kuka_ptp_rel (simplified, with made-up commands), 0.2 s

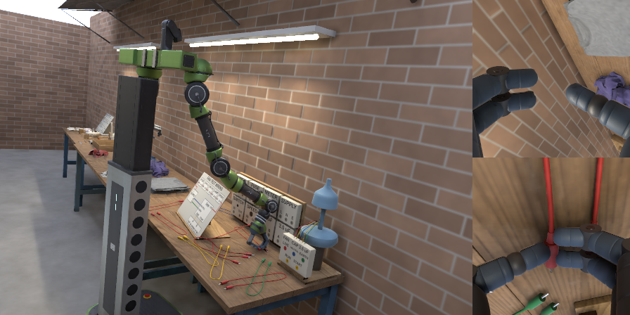R joints 39 19 45 -18 -95 -11, 367 -518 8, 2 -19 -98, 94 -34 9, 2, tips 0 -9 125, 12 10 130, -12 10 130. L joints 59 -5 140 0 -104 -90, 361 504 418, 75 0 -66, -48 69 -55, 25, tips 0 22 130, 12 -20 130, -12 -20 130. Torso joints 822. Base. Camera -1022 -1583 808, 71 68 -19, 70 -70 13

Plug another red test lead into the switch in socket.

R: PTP_REL {A1 0.78, A2 -4.00, A3 8.83, A4 0.01, A5 -0.29, A6 0.11}
R: GRIP(0.0)
L: GRIP(24.7)
